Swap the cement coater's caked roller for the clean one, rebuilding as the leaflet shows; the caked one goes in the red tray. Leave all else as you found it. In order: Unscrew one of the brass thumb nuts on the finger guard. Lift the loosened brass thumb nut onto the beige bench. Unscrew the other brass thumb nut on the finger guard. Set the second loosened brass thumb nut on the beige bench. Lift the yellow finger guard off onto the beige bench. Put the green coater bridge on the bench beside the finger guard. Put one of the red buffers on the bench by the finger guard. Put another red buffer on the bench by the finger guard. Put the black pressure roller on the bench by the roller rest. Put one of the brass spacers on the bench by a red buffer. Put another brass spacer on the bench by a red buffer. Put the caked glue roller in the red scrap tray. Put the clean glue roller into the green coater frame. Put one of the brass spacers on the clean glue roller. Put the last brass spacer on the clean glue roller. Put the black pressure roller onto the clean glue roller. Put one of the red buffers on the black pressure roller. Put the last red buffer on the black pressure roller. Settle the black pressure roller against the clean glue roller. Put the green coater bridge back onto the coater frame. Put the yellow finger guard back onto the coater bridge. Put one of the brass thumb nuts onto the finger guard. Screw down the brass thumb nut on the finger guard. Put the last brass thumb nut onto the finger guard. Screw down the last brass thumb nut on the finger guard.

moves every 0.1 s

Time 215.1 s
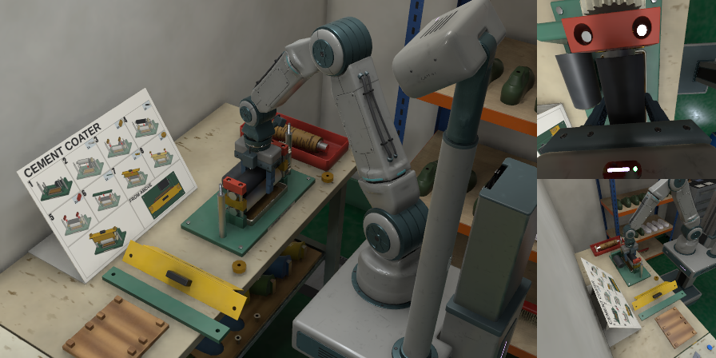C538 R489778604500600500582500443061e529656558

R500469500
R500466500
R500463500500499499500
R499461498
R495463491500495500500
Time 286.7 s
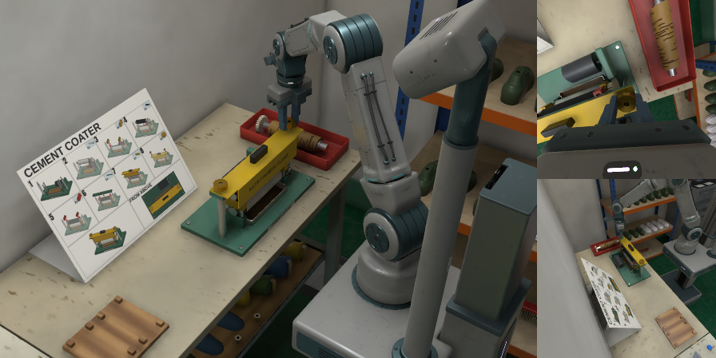C538 R510753634500600501583499555031e535655559

R501502499499558501500
R501502499499558501500
R501502499499558501500
R500502499499558501500
R500502499499558501500
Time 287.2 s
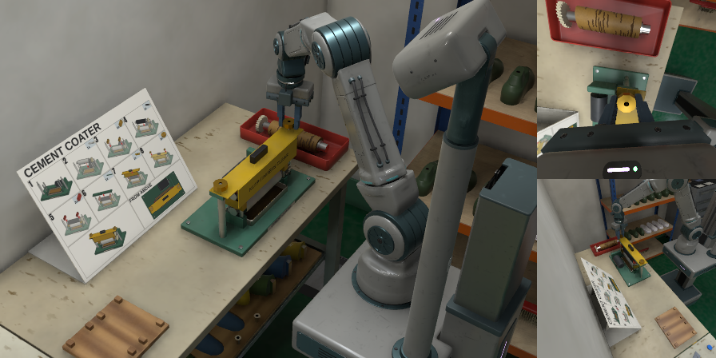C538 R510753634500600501594500465031e529655556

R500502499499558501500
R500502499499557501500
R500502499499557501500
R500503500499558501500
R500503500499558501500
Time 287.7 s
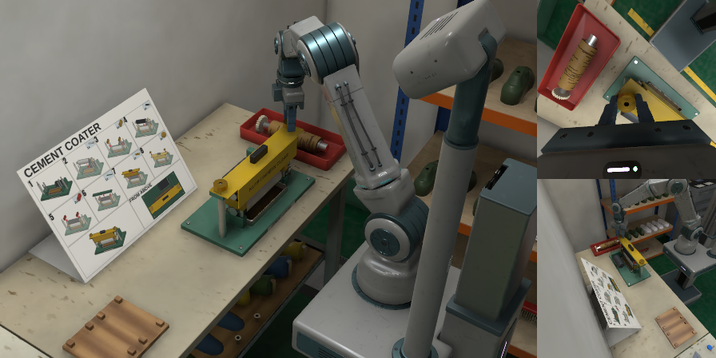C538 R510753634500600501507500400031e522657554

R500503500499558501500
R500503500499558500500
R500503500499554500500
R500503500499534500500
R500503501500513500500
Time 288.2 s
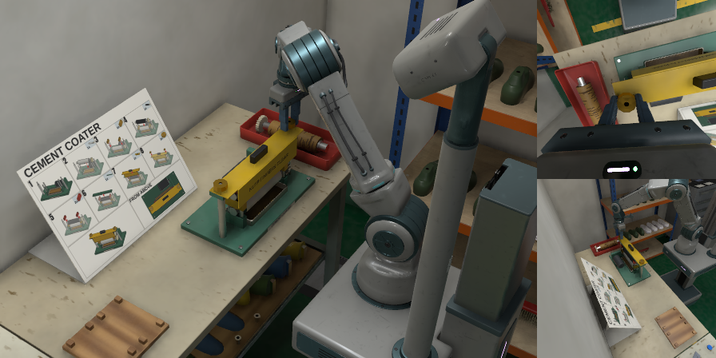C538 R510753633500600501432500427031e515660552

hold
hold
R500500501
hold
hold
hold
R500500500
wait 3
R500500500500499500510
R500501501500494500500
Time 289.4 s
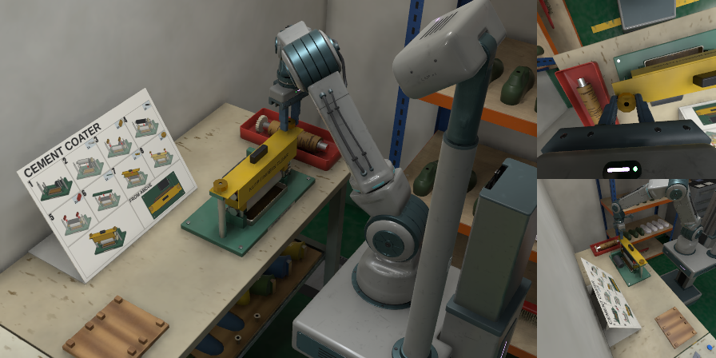C538 R510753633500600501432501427033e515660552

R500503501500486501500
R500502500500467501500
R501500500500449500500
R500499500500440500500
R499500500500438500500
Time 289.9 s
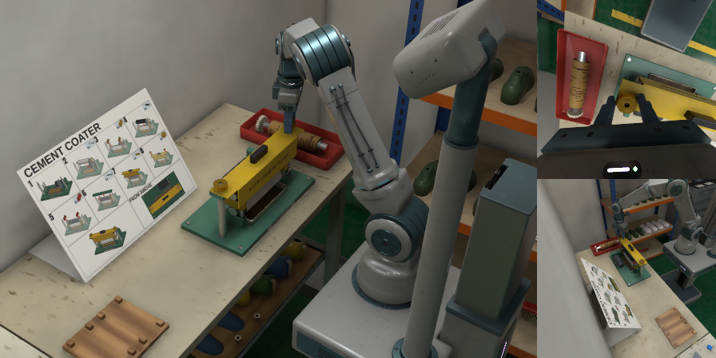C538 R510754634500600500481500402041e521658554

R500500500500438500500
R500499500501439501500
R500500500500439501500
R500500500500439500500
R500500500501438500500
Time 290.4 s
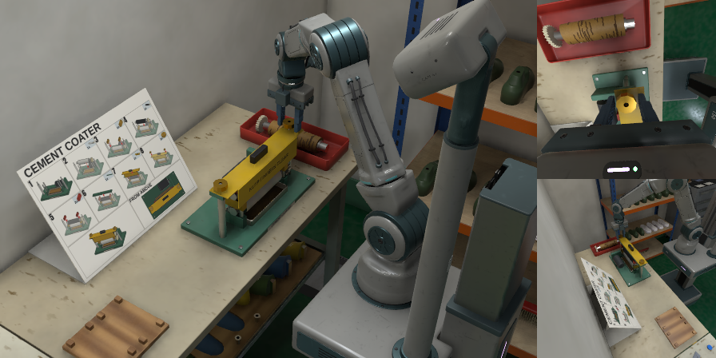C538 R510754634500600500586500449041e529656557

R500499500501438500500
R500499499500439500500
R500500500500439500500
R500500500500438500500
R500500500500438500500
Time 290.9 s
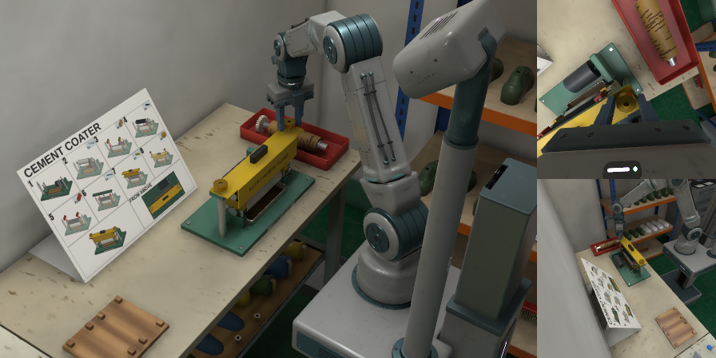C538 R510754634500600500589500546041e535655559

R500500500500439500500
R500500500500439500500
R500499500500438500500
R500500500501438501500
R500500500501439501500
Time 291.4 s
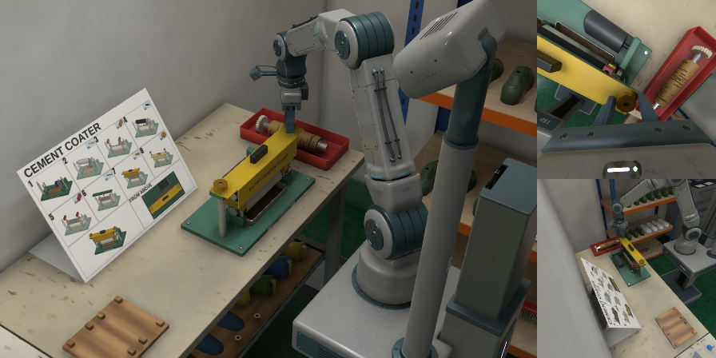C538 R510754634500600500485500599041e541654561

R500500500500439500500
R500499500500438500500
R500500500500438500500
R501500500501439500500
R500500500501443500500
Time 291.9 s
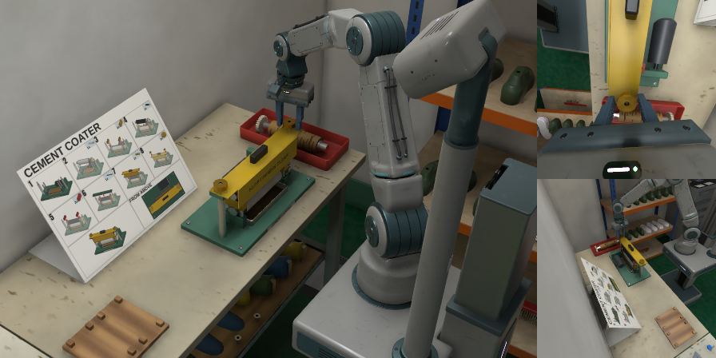C538 R510754634500600500408500540041e547655564

R500500500500463500500
R500500500500487500484
R499500500500504500500
R500500500500515500500
R500500500500534500500
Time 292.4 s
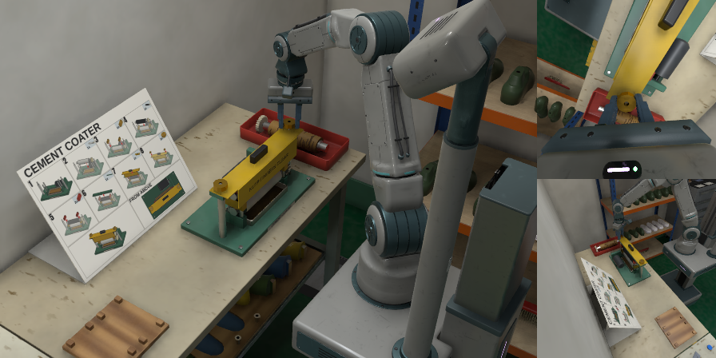C538 R510754634500600500400500503031e548655565

R500500500500552500493
R500500500500560500500
R500500500499561500500
R500500500499562500500
R500501500500562500500
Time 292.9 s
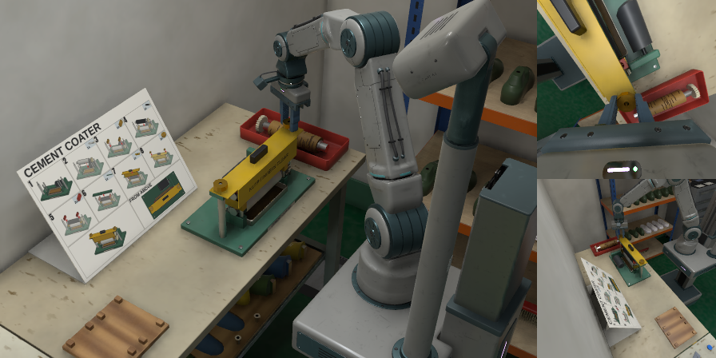C538 R510754634500600500455500589031e543654562

R500501500500562500500
R500501500499561501500
R500501500499561501500
R500501500499562500500
R500501500499562500500
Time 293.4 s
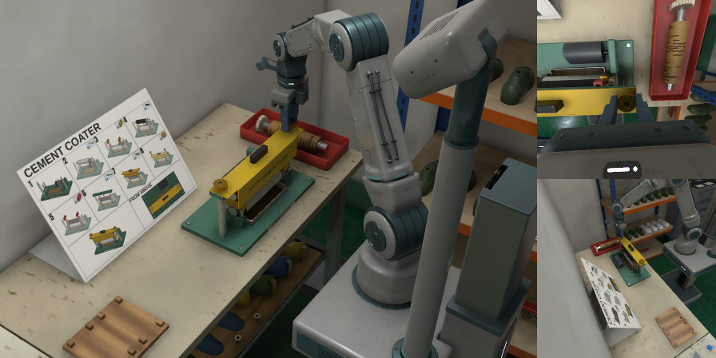C538 R510754634500600501561500579031e537654560

R500501500499562501500
R500501500499562501500
R500501500499562501500
R500501500499561501500
R500501500499561501500e484504495
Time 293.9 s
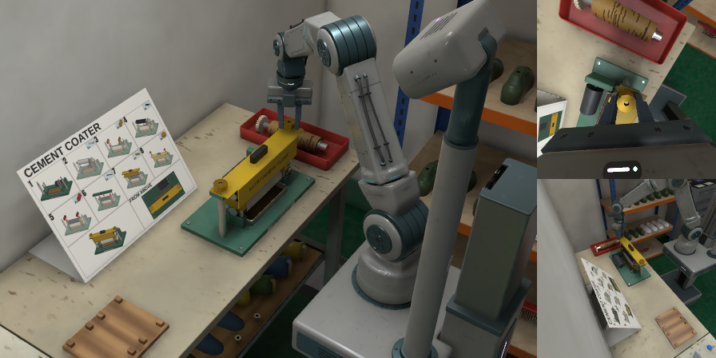C538 R510754634500600501600500490031e531655557

R500502500499562501500
R501502500499562500500
R501502500499562500500
R501502500499562500500
R501502500499562500500
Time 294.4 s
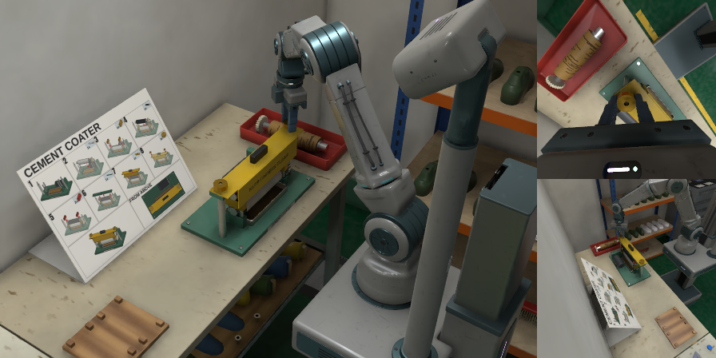C538 R510753634500600500524500403031e523657554

R501502500499561500500
R501502500499561500500
R501502500499558500500
R501502500499537500500
R501502500499514500500
